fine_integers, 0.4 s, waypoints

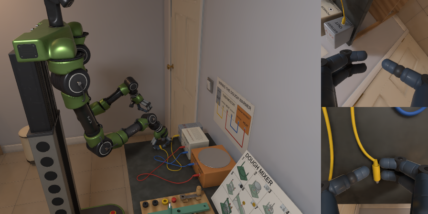R 507 35 859, 1 0 -100, -100 -6 -1, 16, tips 0 -17 128, 12 16 131, -12 17 131. L 471 273 1006, 59 -26 -76, -41 72 -56, 23, tips 0 20 129, 12 -20 131, -12 -20 130. Base. Camera 239 -1242 1808, 18 87 -45, 98 -21 -1
50744,3540,85939,-22829,21443,-88,1583,0,-1671,12831,1152,1593,13057,-1152,1652,13060,47080,27273,100641,-8012,24184,-6191,2261,0,2017,12945,1152,-1956,13066,-1151,-1952,13049,0,0,0

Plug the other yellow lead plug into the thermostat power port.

50481,3452,85250,-22905,21503,-2,532,0,-1232,12910,1151,877,13037,-1152,895,13033,47095,27300,100644,-8016,24186,-6199,2269,0,2051,12880,1151,-2014,13043,-1151,-1987,13049,4,5,0
